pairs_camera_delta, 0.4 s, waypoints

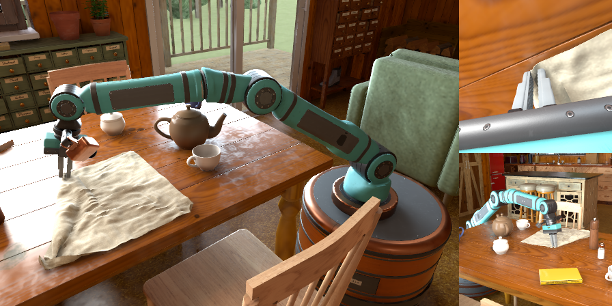R -491 59 1016, -25 87 42, 90 4 44, 9. Camera 1331, 0 -87 -49

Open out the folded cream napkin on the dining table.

position x=+0 y=-1 z=+0 rotation rx=+0.0 ry=+0.0 rz=-0.1 grip=-5
